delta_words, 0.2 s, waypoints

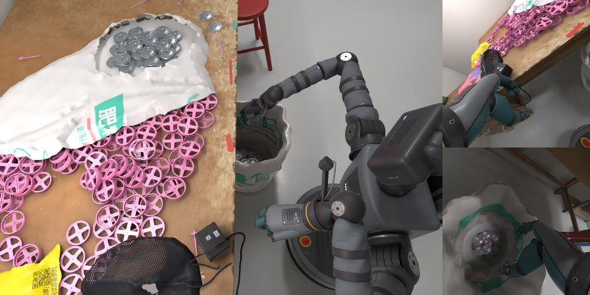R 81 1052 669, 19 98 -9, -86 21 46, 79, tips 15 0 124, 24 94 125, 7 93 125, -10 40 66, -22 39 59. L 97 734 170, 0 100 0, 100 0 -4, 42, tips 15 -18 124, 23 -75 125, 6 -75 125, -10 -40 66, -22 -39 60. Camera 1511, -5 88 47, 100 6 0

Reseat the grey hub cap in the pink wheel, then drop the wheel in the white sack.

R up 12 away 1 tipaway 0 open 1t500500500i500500500m500500500l500500500 L right 0 open 1t500500500r500500500l500500500
